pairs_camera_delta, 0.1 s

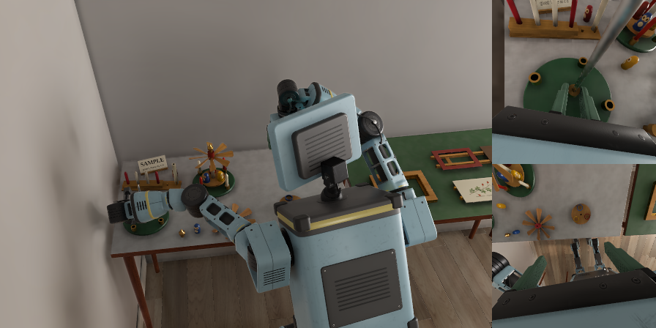R 145 -79 1721, 3 76 65, 96 -20 19, 110. L -421 197 1958, 25 8 96, 95 18 -26, 21. Base. Camera 1462, -3 -76 -65

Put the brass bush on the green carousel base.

R: position x=+0 y=+0 z=+0 | L: position x=+0 y=+10 z=+8 rotation rx=+0.0 ry=+0.0 rz=+0.1 grip=-1 | base forward=+0 left=+0 turn_left=+0.0
